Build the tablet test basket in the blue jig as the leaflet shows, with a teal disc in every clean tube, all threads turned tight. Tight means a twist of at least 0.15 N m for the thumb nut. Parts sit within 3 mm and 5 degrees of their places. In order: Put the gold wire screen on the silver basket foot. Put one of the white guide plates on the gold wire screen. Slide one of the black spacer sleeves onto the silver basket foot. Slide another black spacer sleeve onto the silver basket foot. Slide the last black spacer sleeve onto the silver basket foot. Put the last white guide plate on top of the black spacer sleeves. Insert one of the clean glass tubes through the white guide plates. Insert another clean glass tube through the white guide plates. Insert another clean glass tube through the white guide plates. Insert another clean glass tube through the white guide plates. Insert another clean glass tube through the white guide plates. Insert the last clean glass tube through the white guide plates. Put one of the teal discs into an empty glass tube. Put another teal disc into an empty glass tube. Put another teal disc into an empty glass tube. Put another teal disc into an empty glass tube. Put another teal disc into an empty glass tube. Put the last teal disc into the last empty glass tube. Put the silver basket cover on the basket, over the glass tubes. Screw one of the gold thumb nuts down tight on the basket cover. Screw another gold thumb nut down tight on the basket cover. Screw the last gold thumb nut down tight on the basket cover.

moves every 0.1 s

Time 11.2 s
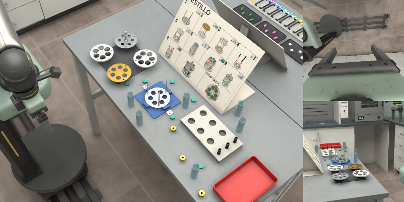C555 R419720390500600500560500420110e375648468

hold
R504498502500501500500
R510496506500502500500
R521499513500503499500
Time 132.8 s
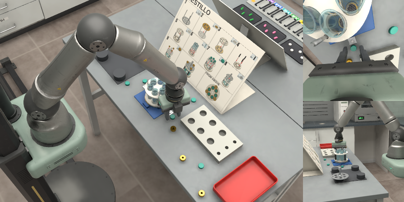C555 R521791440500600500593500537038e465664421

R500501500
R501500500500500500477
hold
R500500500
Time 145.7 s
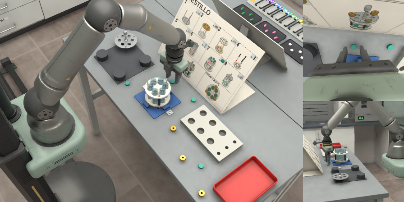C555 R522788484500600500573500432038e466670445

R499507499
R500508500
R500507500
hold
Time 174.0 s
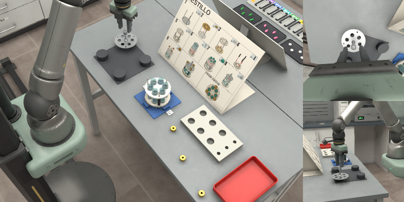C555 R470769539500600500585500447036e442665466

R500500499
hold
hold
R500506500
R500512500
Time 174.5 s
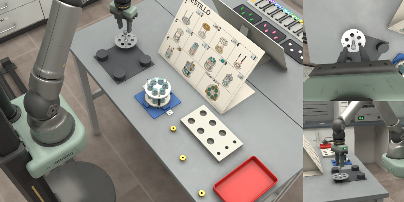C555 R470770538500600500585500447036e442665466

R500514500
R500512499
R500507499
R500502500
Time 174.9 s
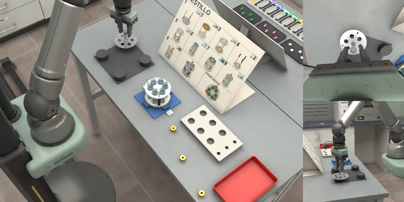C555 R470775538500600500585500447036e443667468

hold
R500500500500501501472
hold
R500500500500500500500
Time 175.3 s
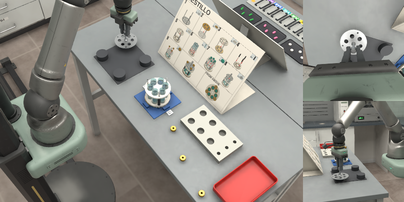C555 R470775538500600500585500447017e443667468

hold
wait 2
R500491500
R501481499
R504469492
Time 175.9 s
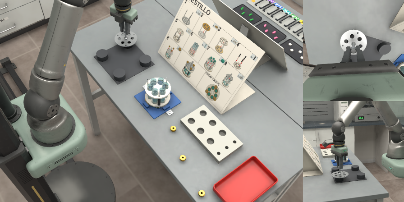C555 R470771538500600500585500447017e442665466

R508464482
R514470468500499500500
R519481458500498500500
R521487454
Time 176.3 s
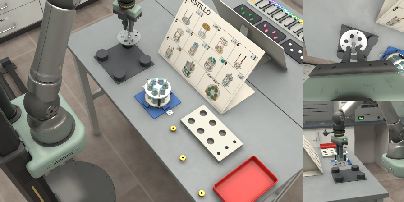C555 R476759525500600501586500448017e439658454

R521489454499499500500
R522490454499499500500
R522490453500499500500
R522490453500498500500
